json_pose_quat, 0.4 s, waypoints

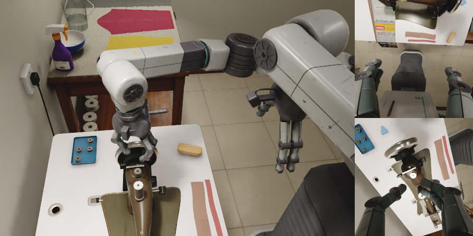R 701 -152 307, -3 1 -100, -93 38 4, 29, tips 0 -24 145, 12 22 146, -12 22 147. L 412 -31 480, 0 0 -100, 0 -100 0, 126, tips 0 75 145, 12 -74 147, -12 -74 147. Camera 688 349 964, -13 -68 -72, -99 14 4
{"right": {"position": [0.701, -0.152, 0.307], "rotation": [0.010, 0.559, -0.829, -0.016], "gripper": 0.029, "thumb": [0.000, -0.024, 0.145], "index": [0.012, 0.022, 0.146], "middle": [-0.012, 0.022, 0.147]}, "left": {"position": [0.412, -0.031, 0.480], "rotation": [0.001, -1.000, 0.000, -0.001], "gripper": 0.126, "thumb": [0.000, 0.075, 0.145], "index": [0.012, -0.074, 0.147], "middle": [-0.012, -0.074, 0.147]}}

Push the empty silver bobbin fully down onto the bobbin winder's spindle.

{"right": {"position": [0.701, -0.152, 0.323], "rotation": [0.009, 0.558, -0.830, -0.015], "gripper": 0.049, "thumb": [0.000, -0.034, 0.145], "index": [0.012, 0.033, 0.146], "middle": [-0.012, 0.033, 0.146]}, "left": {"position": [0.414, -0.031, 0.480], "rotation": [0.000, -1.000, 0.000, 0.000]}}
